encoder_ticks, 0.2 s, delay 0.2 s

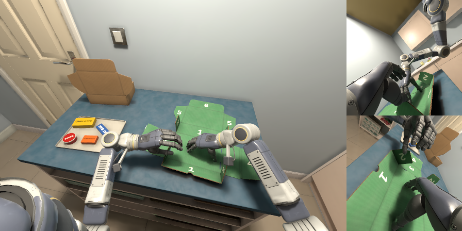R joints 30 38 -58 87 60 -77 -45, 473 -33 874, 2 3 -100, 22 97 3, 96, tips 14 -13 123, 21 106 124, 5 110 125, -13 107 121, -28 104 103. L joints 51 11 -38 91 99 -92 -80, 409 77 970, 15 -81 -57, -10 56 -82, 42, tips 10 -22 123, 21 -79 126, 4 -79 125, -12 -80 122, -27 -82 109. Torso joints 601. Base. Head 12 45. Camera 110 18 1465, 69 15 -71, 21 -98 0
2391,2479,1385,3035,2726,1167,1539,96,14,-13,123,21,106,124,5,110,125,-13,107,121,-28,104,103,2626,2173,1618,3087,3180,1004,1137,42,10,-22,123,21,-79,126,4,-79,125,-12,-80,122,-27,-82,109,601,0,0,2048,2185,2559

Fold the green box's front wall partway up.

2388,2474,1380,3018,2725,1167,1529,91,18,-10,124,21,106,124,7,101,127,-13,107,121,-29,105,102,2642,2145,1631,3178,3157,1003,1207,56,14,-12,125,21,-79,126,4,-80,126,-12,-80,122,-27,-82,109,600,0,0,2048,2186,2558
